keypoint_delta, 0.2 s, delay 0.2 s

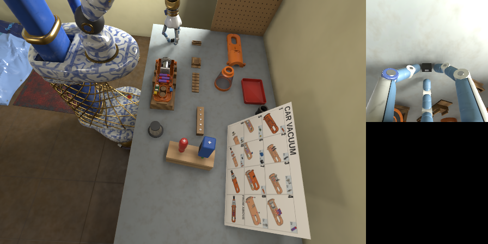R 11 781 907, 6 99 -13, 99 -7 -7, 34, tips 0 -25 146, 21 12 147, -22 12 147. Base. Camera 1582, 8 90 44, 100 -8 0

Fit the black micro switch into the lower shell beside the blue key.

R500501500505501499494501500t500503500i496498500m503498500 B500500500
